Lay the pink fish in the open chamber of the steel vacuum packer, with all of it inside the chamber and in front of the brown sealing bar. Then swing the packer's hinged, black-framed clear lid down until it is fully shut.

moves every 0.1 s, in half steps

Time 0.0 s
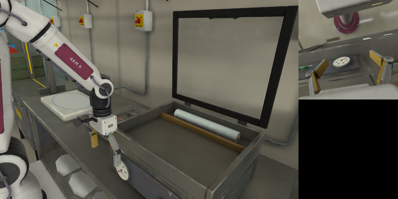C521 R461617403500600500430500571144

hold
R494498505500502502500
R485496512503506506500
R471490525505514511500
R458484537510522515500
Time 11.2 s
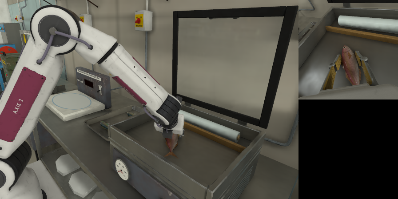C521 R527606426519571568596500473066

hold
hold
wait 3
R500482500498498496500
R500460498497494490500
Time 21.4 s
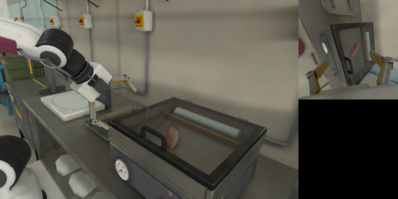C521 R478565399547575546554434552144

hold
hold
hold
hold
hold
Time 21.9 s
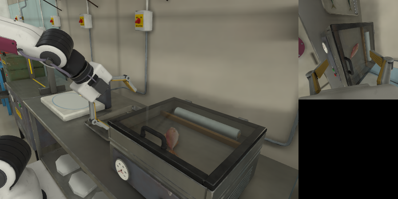C521 R478565399547575546554434552144

done
